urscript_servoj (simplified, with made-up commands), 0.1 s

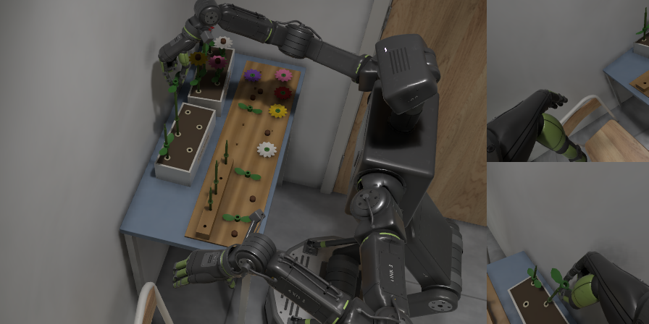R joints 82 24 -49 61 74 -79 8, 646 -123 1072, -10 24 -97, 90 44 1, 5, tips 16 32 125, 16 59 126, 7 45 64, -10 42 57, -22 41 52. L joints 54 104 -38 116 94 -66 19, 382 448 1071, 0 0 -100, -100 0 0, 96, tips 15 12 123, 21 -106 124, 4 -106 125, -13 -107 122, -28 -104 102. Torso joints 396. Base. Camera 221 992 2254, 11 -60 -80, -97 -25 5
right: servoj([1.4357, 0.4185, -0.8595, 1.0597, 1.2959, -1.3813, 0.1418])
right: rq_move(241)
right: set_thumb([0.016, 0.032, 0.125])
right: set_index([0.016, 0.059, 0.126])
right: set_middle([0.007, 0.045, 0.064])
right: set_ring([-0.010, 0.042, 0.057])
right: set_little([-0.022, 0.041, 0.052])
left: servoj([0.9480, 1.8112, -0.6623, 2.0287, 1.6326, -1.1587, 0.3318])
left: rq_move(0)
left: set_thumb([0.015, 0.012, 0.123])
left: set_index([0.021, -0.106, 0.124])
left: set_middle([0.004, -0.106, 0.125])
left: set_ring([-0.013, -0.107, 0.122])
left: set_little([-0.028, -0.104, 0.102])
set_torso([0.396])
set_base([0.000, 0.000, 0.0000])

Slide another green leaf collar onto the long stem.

right: servoj([1.4072, 0.4192, -0.8589, 1.0773, 1.2882, -1.3578, 0.1488])
right: rq_move(255)
right: set_thumb([0.017, 0.040, 0.123])
right: set_index([0.017, 0.050, 0.123])
right: set_middle([0.007, 0.044, 0.065])
right: set_ring([-0.010, 0.043, 0.057])
right: set_little([-0.021, 0.041, 0.053])
set_base([0.000, 0.000, 0.0001])
